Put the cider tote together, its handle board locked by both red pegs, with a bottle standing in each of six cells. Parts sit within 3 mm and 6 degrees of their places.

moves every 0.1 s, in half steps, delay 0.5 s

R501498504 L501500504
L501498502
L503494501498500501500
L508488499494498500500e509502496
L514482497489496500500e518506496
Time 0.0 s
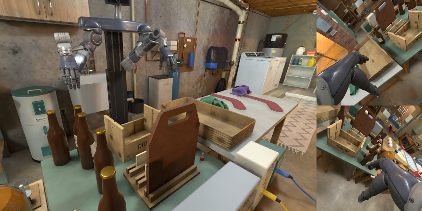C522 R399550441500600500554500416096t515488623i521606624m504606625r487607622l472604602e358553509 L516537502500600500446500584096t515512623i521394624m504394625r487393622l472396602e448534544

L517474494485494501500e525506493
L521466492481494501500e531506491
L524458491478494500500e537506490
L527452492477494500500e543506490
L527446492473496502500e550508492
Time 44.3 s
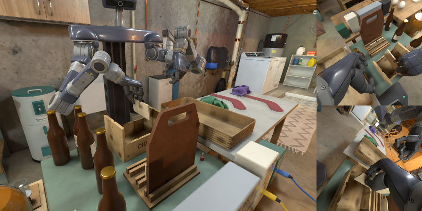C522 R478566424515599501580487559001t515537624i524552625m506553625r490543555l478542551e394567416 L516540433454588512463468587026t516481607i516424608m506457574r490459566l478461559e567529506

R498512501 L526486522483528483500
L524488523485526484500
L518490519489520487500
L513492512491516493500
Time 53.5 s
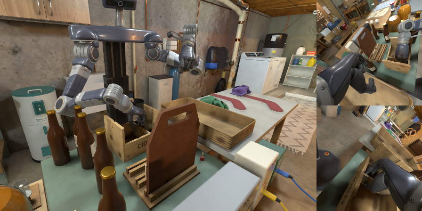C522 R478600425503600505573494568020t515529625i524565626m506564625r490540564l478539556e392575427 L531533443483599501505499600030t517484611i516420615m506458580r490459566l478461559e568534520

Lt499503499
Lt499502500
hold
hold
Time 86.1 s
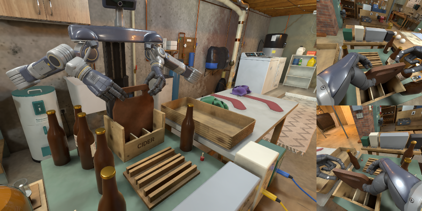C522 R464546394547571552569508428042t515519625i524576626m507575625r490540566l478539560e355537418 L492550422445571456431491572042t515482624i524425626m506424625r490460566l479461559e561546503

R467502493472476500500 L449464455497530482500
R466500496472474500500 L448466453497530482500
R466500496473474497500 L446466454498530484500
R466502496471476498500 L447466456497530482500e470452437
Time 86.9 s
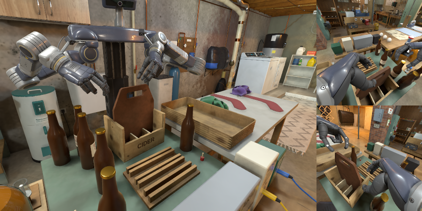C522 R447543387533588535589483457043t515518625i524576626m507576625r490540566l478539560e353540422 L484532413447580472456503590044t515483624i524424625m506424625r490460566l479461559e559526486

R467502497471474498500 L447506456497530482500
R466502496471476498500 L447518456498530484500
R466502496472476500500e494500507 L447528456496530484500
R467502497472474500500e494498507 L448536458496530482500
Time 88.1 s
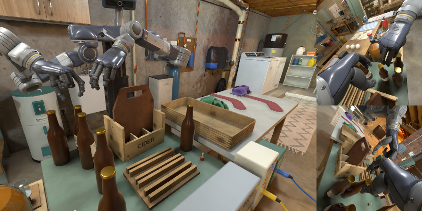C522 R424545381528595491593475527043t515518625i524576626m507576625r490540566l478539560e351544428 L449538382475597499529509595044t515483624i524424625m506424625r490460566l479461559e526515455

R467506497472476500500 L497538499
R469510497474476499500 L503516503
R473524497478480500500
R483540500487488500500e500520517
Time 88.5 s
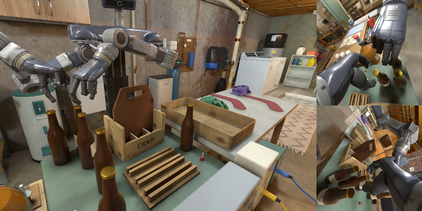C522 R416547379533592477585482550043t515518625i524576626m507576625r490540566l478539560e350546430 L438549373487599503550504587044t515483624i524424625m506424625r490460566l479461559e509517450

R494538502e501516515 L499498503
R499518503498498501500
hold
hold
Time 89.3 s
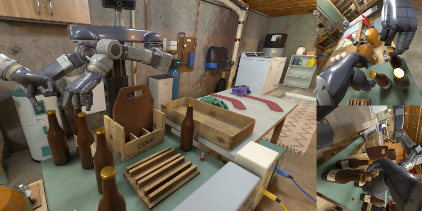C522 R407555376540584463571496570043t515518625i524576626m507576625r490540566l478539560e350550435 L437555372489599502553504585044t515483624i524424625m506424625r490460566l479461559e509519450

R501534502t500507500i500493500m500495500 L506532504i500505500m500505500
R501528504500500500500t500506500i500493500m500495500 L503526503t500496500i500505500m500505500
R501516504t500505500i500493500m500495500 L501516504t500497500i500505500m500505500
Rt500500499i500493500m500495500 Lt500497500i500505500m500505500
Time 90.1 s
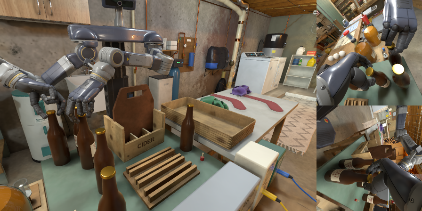C522 R407562376540584463572496569026t514526625i524566626m506569625r490540566l478539560e352555437 L438562372489599502553504585030t515477624i524431626m506431625r490460566l479461559e509523450

Rm500495500 L500498504t501492498i499506498m500504498r500500499l500499500
Rt501506499i499497499m500498499 Lt501483495i499511497m500507496r500500497l500499498
Rt502516497i499493498m499495497r500500498l501501498 Lt501484496i499509498m500505497l501500497
Rt502525493i498489497m499491495r500500497 Lt501483495m500506497r500500497l501499497
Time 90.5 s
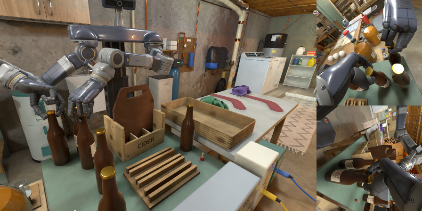C522 R408563376540584463572496569025t514524624i524564626m506563625r490540566l478539560e352555437 L438562372489599502553504585023t515474624i524435626m506436626r490460566l479461559e509523451

R501494504t502526492i498487496m499489494l501501497 L501492504t501483495i498509497m500507497r500500497l501499498
R500484506i498485495m500488494r500500497 L503482503l500500498
R496474517r500500497l500500498 L507466502t502482495i498510497m499508497r500500497l500500498
R490466531r500500497l500500498e486488509 L515448501498502501500t503479494i498511496m499509496l500500498
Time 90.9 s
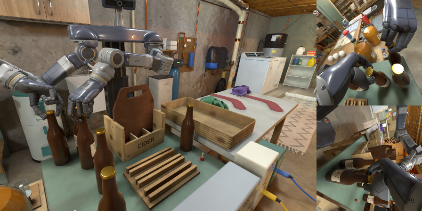C522 R407562376540584463572496569022t515525624i524563625m506561625r490540566l479539559e352555437 L437562372489599502553504585021t515473624i524437625m506437625r490460563l479461557e509523450

R484458549500500500500m499488495r500500497l500500498e482490522 L526430501498504501500t503477493i498512496m499510496r500499497l500499498
R479454563e482494530 L536416499500504500500t503476492i498513496m500511495r500499497l500499498
R480458578r500501497l500501498e484500538 L545410496500504500500l500499498
R488466588e487508545 L555408492500506500500r500499498
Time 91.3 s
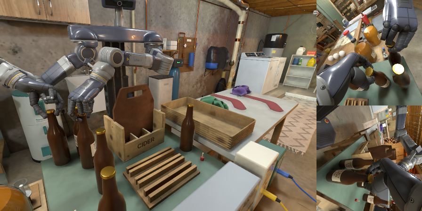C522 R407560377540584464572496569020t515527624i524563625m507560625r490540562l479540556e351554438 L438560371489599503553504585021t515473624i524437625m506437625r490460561l479460555e510522450

R503470588503500501500e492510541 L561406492500506500500
R525470583r500501498l500501498e496506529 L563406491500506500500
R549470573e499502513 L566412492499508498500r500498499l500499499
R568472562e498496494 L568418498499508498500
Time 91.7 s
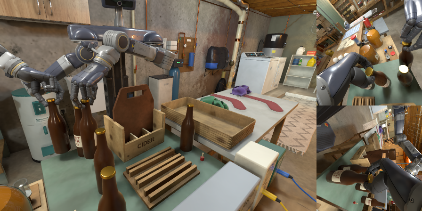C522 R403552390540584463572496569020t515527624i524563625m507560625r490540559l479540554e347553445 L445544370489599503555504583020t515472624i523437626m506438625r490459557l478459552e512514450

R584474552503498501500r499501499e498488471 L571432507500508500500
R593474544e499474451 L575452517500508500500
R600474537e502468437 L578480526500510500500
R601474535502500499500e508460424 L580504536500510500500
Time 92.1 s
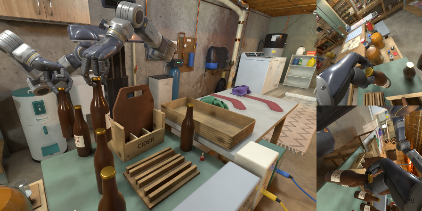C522 R408546407539585464572497569020t515527624i524563625m507560625r490542557l478542552e346555452 L459524367489599503559504580020t515472624i523437626m506437625r490458556l478459551e512503451

R601474535e516450413 L577528546500508500500
R601474535500500500500e527440402 L572546554500510500500
R599476529e540436402 L560556558500510500500
R595480520e553436408 L546554560500508500500
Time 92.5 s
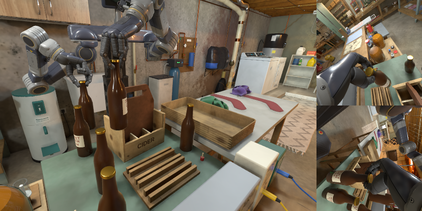C522 R427542416538586465572497570020t515527624i524563625m507560625r490542556l478542551e346550443 L475514369490599504565504576020t515472624i523437626m506437625r490457556l478458551e517498453

R589486509e559446418 L525546561500506500500
R578492496e558462433 L508538561500504500500e544542539
R563498487e553476452 L490530559e538534533
R549502482500500500500e543486467 L474520557500502500500e526528522
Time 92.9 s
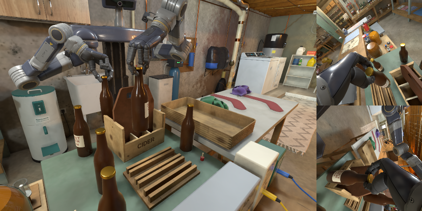C522 R449537423537587466572497570020t515527624i524563625m507560625r490542556l478542551e352536422 L491524380490599504570504571020t515472624i523437626m506437625r490457556l478458551e536509460

R533502481e526496479 L467512549e516520513
R520502484e515502490 L470506539e509514507
R510500492e507504495 L475502531e506508504
Re502502499 L482500522e503504503
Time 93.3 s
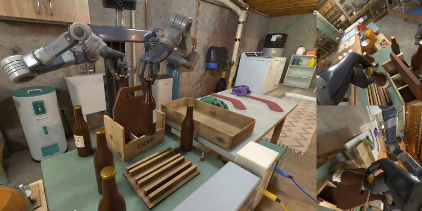C522 R466537423537587466572497570020t515527624i524563625m507560625r490542556l478542551e364527408 L494535392491599504572504569020t515472624i523437626m506437625r490457556l478458551e547519469

L490498514e500502500
Le500500500
hold
hold
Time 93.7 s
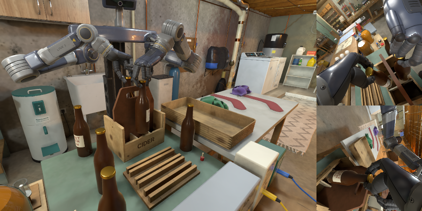C522 R471538419537587467572496570020t515527624i524563625m507560625r490542556l478542551e368527405 L487537401491599504573504569020t515472624i523437626m506437625r490457556l478458551e550523472

hold
R501498502 L498498505
R502500499 L498500507501500502500
R504504499 L499504509
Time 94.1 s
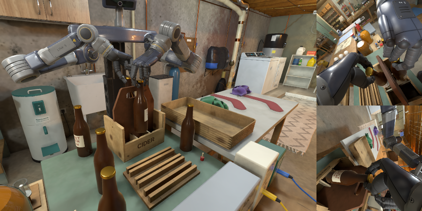C522 R471538419537587466572497570020t515527624i524563625m507560625r490542556l478542551e368527405 L486538402491599504573504569020t515472624i523437626m506437625r490457556l478458551e550523473

R504508499 L497508510
R506514498 L497514510
R506516498 L497516510
R503516501 L498516507
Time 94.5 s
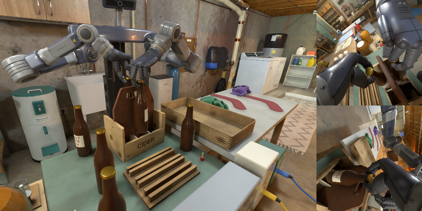C522 R472538419537587466572496570020t515527624i524563625m507560625r490542556l478542551e368527405 L486538402490599505573504569020t515472624i523437626m506437625r490457556l478458551e550524473

R501514502e497506503 L500514504500500500500
R501512504 L500510504
R500508504 L500506504
R500502504
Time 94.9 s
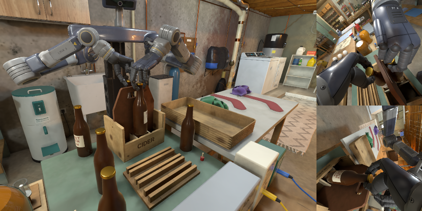C522 R473542417537587467572496570020t515527624i524563625m507560625r490542556l478542551e369530405 L485542403490599505573504569020t515472624i523437626m506437625r490457556l478458551e551527474

hold
hold
hold
R495520504 L503518503
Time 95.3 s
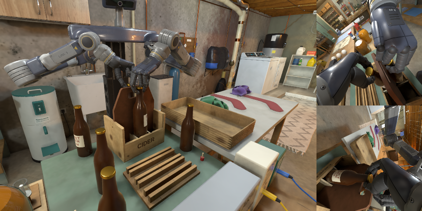C522 R473546417537587466572496570020t515527624i524563625m507560625r490542556l478542551e368531406 L485545404490599505573504569020t515472624i523437626m506437625r490457556l478458551e551529475

R491544505 L510542503e502526512
R489552504 L512554504e504530516
R488548502 L510548505e504526516
R491534504 L508534505
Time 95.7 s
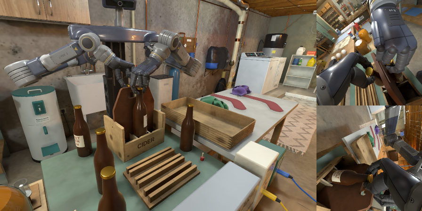C522 R473546417537587466572496570020t515527624i524563625m507560625r490542556l478542551e368532406 L485546404490599505573504569020t515472624i523437626m506437625r490457556l478458551e551529475

R493520505t501525491m499490495r500501500 L504520505
R500512504 L500512504
R504506505 L496506501
R508504505 L492502501
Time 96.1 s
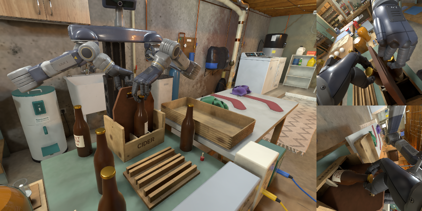C522 R471557417537587467572496570020t515526624i524563625m507560625r490542556l478542551e364540412 L487557404489599505573504569020t515472624i523437626m506437625r490457556l478458550e551535478

R512504504 L489502500
L491502499
L498502501502500499500
hold
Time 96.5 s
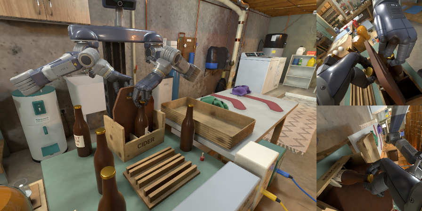C522 R471560417537586466572496570019t514527624i524563625m506560625r490543556l478542551e363542414 L487560404489599505573505569020t515472624i523437626m506437625r490457556l478458551e551538479

R501502502
R501506502t502519495i498489497m500492497 L499504503t501482495i499510497m499508497
Rt501506499i499496499m500497499 L499506503t500494499i500504499m500503499
R500506500t500499500i500501500m500501500 Lt500501500i500499500m500499500
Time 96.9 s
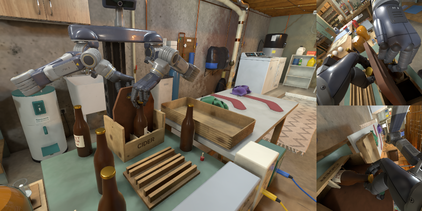C522 R473561418537587466572496570019t514527624i524563625m506560625r490543556l478542551e365542412 L486560403490599505573504569020t515472624i523437626m506437625r490457556l478458551e550537478

R500508500t500498500i500503500m500502500e499494498 Lt500502500i499498500m501498500
Rt500498500i500504500m500504500 Lt500503500i499496500m500496500
Rt501497500i500504500m500504500 Lt500504500i500496500m500496500
Rt501491500i500512500m500514500r500498503l501498502 L500500504t500511500i500488500m500488500r500502504l501502504
Rt501493500i500510500r500497504l500499503 Lt500508500i500490500m500490500l500501503
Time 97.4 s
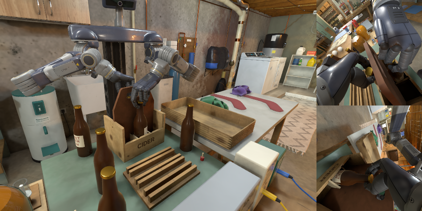C522 R473561418537586466572496570021t513526624i524563625m506560625r490543556l478542551e365543412 L486561403490599505573504569021t515473624i524436626m506437625r490457556l478458551e550537478

Rt501496500r500498506l501498506 Lt500505500i500493499r500502507l501502506
Ll500501503
R501494502l500500503 L501494502t500499500r500500503l500500502
R501470502r500500502l500500502 L501472502r500500502l500500502
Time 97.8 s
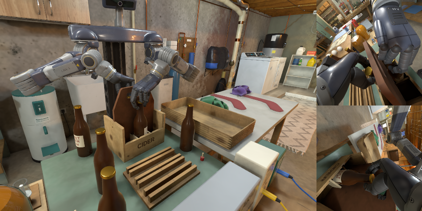C522 R473562417537587466572497570028t513523624i524568625m506564625r490543556l478542551e365542412 L486562403490599506573504569029t515477624i523432626m506433625r490457556l478458551e550538478

R501442502r500500502l500500502 L501446502r500500502
R499418503r500500502 L501422504e502452482
R494404500501502502500r500500502 L508412504r500500502l500500502e505444485
R475404490505508502500 L542436503
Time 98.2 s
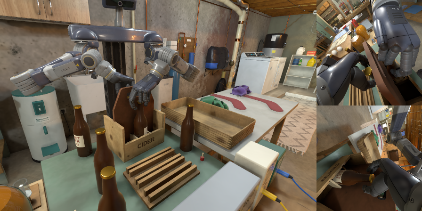C522 R473561417537587466572496570044t514517624i524577625m506576625r490541563l479539557e365542412 L486561403490599506573504569045t515483624i523423625m506424625r490459563l478460556e550538478

R457412478512516504500e479452501 L576472503r500501501
R447424462517520504500r500500501e473458512 L594498501l501501501
R449438449517522506500e473464514 L601508501
R461462431520526507500 L601512501
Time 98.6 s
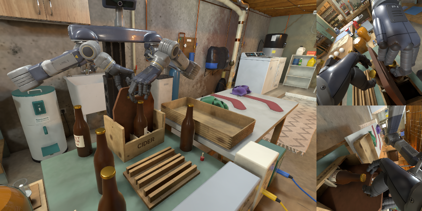C522 R472548417537587466572497569044t515517624i524577625m506576625r490540565l478539559e367531406 L486548403490599506573504569044t515483624i523423625m506424625r490459565l478460558e551528475

R477486417522528509500 L599512501499500498500
R495512408522528509500 L599512501
R507528405520526507500e522494483 L599512501
R511536404518526508500e526494479 L594520501e509494512
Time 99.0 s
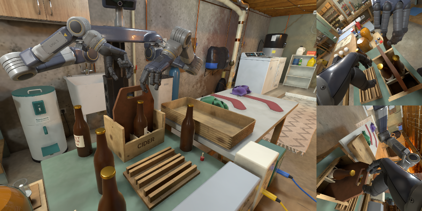C522 R462530411530591471580493560044t515517624i524577625m506576625r490540566l478539559e362522408 L503543403490599506573504569044t515483624i523423625m506424625r490460566l479461560e556528481

R513536403518526508500e534494477 L582526501e506496511
R513538403520526507500e540494474 L552536502e500508506
R511538404520526507500 L520542503e498518505
R511536404518526508500 L503526503
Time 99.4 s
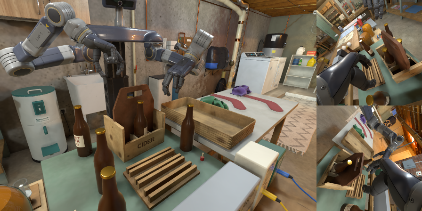C522 R458529392520596482591489541044t515517624i524577625m506576625r490540566l478539559e364520407 L525546403490599505573504569044t515483624i523423625m506424625r490460566l479461560e559529485

R511538404518526508500 L499508503
R511544410517524506500
R511548421513522506500
R507550450508514504500e540504487 L499498503498500501500
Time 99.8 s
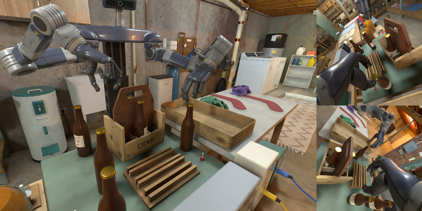C522 R461537370511599495597490520044t515517624i524577625m506576625r490540566l478539559e372519401 L540553403490599505573504569044t515483624i523423625m506424625r490460566l479461560e559530487

R504546482503506501500
R499528498
R499508503
hold
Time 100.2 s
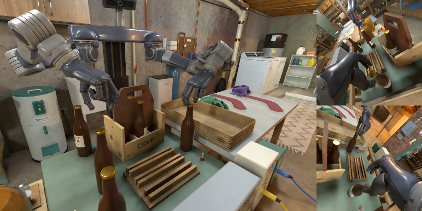C522 R463547350506599508600494501044t515517624i524577625m506576625r490540566l478539559e385519396 L540555402490599505573503569044t515483624i523423625m506424625r490460566l479461560e559531488

hold
hold
hold
R499514503t500504500i500496500m500496500 L500512504t500496500i500503500m500504500
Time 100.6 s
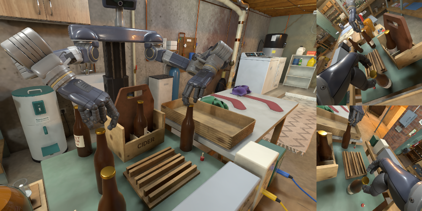C522 R463555345505599511600496496044t515517624i524577625m506576625r490540566l478539559e386521396 L540555402490599505573504568044t515483624i523423625m506424625r490460566l479461560e559531488

R499528503t500505500i500495500m500495500 L500528506t500495500i500504500m500505500
R499534503i500495500m500495500 L501534504
R499530503t500504500i500495500m500495500 L501528502t500496500i500504500m500505500
R499518503i500495500m500495500 L499516503t500496500i500504500m500505500
Rt500503500i500495500m500495500 Lm500505500
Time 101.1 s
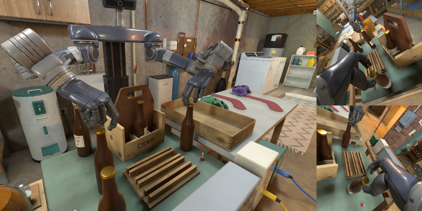C522 R463555345505599510600495496044t515517624i524577625m506576625r490540566l478539559e386522396 L540555402490599505573504569044t515483624i523423625m506424625r490460566l479461560e559532488

Rt500503500i500495500m500495500 Lt500496500i500503500m500505500
Rt500504500i500495500m500495500 Lt500496500i500503500m500505500
Ri500495500m500495500 Lt500496500i500503500m500505500
Rt500499500i500495500m500499500 Lt500501500i500503501m500501500
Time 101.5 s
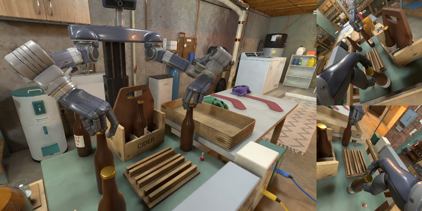C522 R463563345505599510600496496031t515523624i524569625m506569625r490540566l478539559e386526396 L540562403490599505573504569032t515477624i523429625m506431625r490460566l479461560e559535489

Ri499494500 Li500503501
Rt501507499i499497499m500497499 Li500504500m500499499
Rt502517496i499495498m500493497r500500497l501500498 Li500506500
Rt502515497i499497498m500494498 Lt501495499i500504499m500503499
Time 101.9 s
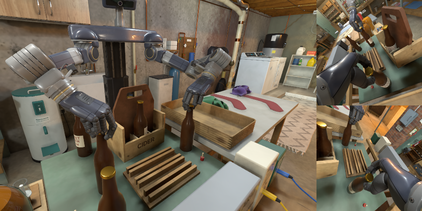C522 R463562345505599510600495496024t515525624i524564626m506564626r490540566l478539559e386526396 L540562403490599505573504569025t515474625i523433625m506435626r490460566l479461560e559535489

Rt501515496i499494498m499493497r500500497l501500497 Lt501485497i499507498m500507498r500499498l500500498
Rt501516495i498492497m499491496r500500497 Lt501483496i499507497m500508498r500500497l501500497
Rt501517495i498491497r500500497l501500498 Li499508497
Rr500500497l500500498 Lt502483495i499510497m499508497r500500497l501500497
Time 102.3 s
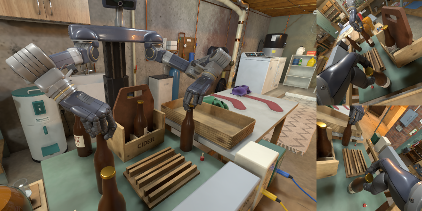C522 R463562345505599510600495496023t515525624i524561626m506563625r490540566l478539559e386526396 L540562403490599505573504569025t515475624i523435626m506435625r490460566l479461560e559535489

Rr500500497l500500498 Lr500500497
R499496503l500500498 Ll500500497
R501488504r500501497l500501498 L499490503i498510497r500500497
R505478507499498503500 L494478502
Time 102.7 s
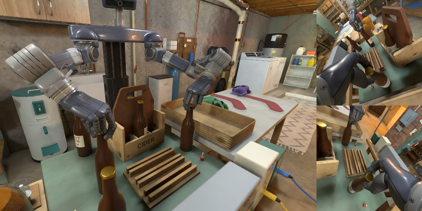C522 R463563345505599510600495496021t515527624i524562625m506563625r490540562l479540556e386526396 L540562403490599505573504569021t515473624i524436626m507437625r490460564l479461558e559535489

R514462514498492501500t502520494i499490497m500490496l500501498 L485462501t502482495m500508497r499499497l500499498
R524452525499488498500t502522493i499489496m500489495r500501499 L475450501t502479493i498512496m500509496
R537440535500482500500t502525492i498488496m500487495r500501499l500501499e534466487 L459436498t502477492i498513495m500510495e497470480
R546434543500474500500l500501499e546460485 L447430494t502476491m500511495r500499498l500499499e495462476
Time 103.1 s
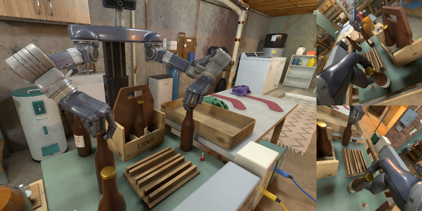C522 R463562345505599510600496496021t515527624i523562625m506563625r490540559l479540554e386525396 L540562403490599505573504569020t515472624i524436626m506437625r491460561l479461555e559535489

R558438551500468500500i498488496r499501499e557464487 L435430492l500499499e489466472
R565444559500466500500r499501499e567470490 L425434494500500500500t503476492r500499499e486468469
R562448562500464500500e567472492 L424444503e488472474
R552452564502462499500e564474495 L428454512r500498499l500499499e491482482
